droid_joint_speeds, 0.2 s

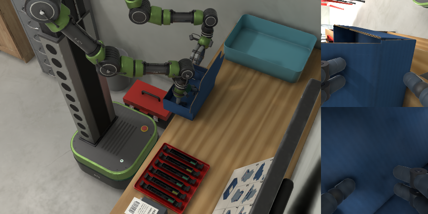R joints -36 21 58 -7 -94 -26, 498 93 31, 19 35 -92, 43 81 40, 45, tips 0 -32 145, 12 31 147, -12 30 147. L joints 28 4 83 14 -95 -118, 439 267 96, -1 -83 -56, 0 56 -83, 69, tips 0 44 146, 12 -42 147, -12 -43 147. Torso joints 760. Base. Camera 1010 -933 1522, -33 49 -80, 86 50 -5

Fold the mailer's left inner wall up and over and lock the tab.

[0.00, 0.00, 0.00, 0.00, 0.00, 0.00, 0.51, 0.000, 0.000, 0.000, 0.000, 0.000, 0.000, 0.000, 0.000, 0.000, -0.38, -0.15, 0.15, -0.42, 0.24, 0.36, 0.43, 0.000, -0.015, -0.002, 0.000, 0.012, 0.000, 0.000, 0.007, 0.000, 0.000, 0.000, 0.000, 0.00]
